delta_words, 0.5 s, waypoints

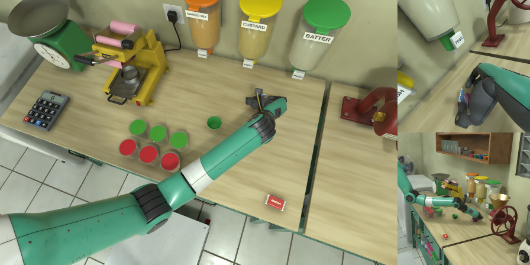R 172 772 464, -30 64 71, 95 26 17, 28, tips 24 24 133, 25 92 135, 9 54 93. Camera 827, -8 92 39, 100 9 0

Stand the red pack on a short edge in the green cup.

R right 40 up 30 near 184 tipnear 2 ccw 23 tipright 9 open 1t500499501i500500500m500500500
